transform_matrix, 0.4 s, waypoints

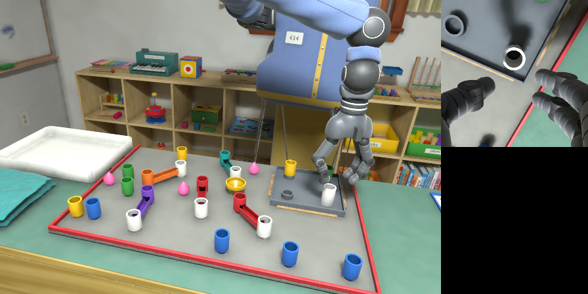R 580 208 123, -1 1 -100, -55 83 1, 46, tips 0 -35 176, 15 34 178, -15 33 178. Base. Camera 1354 229 548, -81 -38 -44, -44 90 3
matrix: -0.832 -0.555 -0.011 0.580 -0.555 0.832 0.007 0.208 0.005 0.012 -1.000 0.123; gripper: 0.046; thumb: 0.000 -0.035 0.176; index: 0.015 0.034 0.178; middle: -0.015 0.033 0.178
base: 0.000 0.000 0.000

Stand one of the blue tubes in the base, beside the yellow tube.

matrix: -0.783 -0.622 0.004 0.736 -0.622 0.783 0.005 0.258 -0.006 0.001 -1.000 0.129; middle: -0.015 0.034 0.178
